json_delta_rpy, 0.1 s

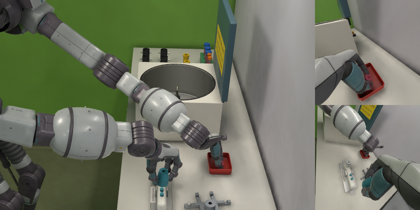R 806 -251 195, 0 1 -100, 50 86 0, 30, tips 22 29 153, 30 78 154, 6 80 155. L 951 103 29, 38 5 -93, 14 -99 0, 14, tips 22 -34 153, 23 -80 155, 9 -56 79. Base. Camera 1110 -1410 1215, -23 82 -53, 96 29 3

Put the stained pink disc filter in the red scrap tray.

{"right": {"grip": 0.12}, "left": {"grip": 0.18, "thumb": {"thumb_x": 0.0, "thumb_y": 1.0, "thumb_z": 0.0}, "index": {"index_x": -0.1, "index_y": -1.8, "index_z": 0.2}, "middle": {"middle_x": 0.0, "middle_y": 0.0, "middle_z": 3.6}}}
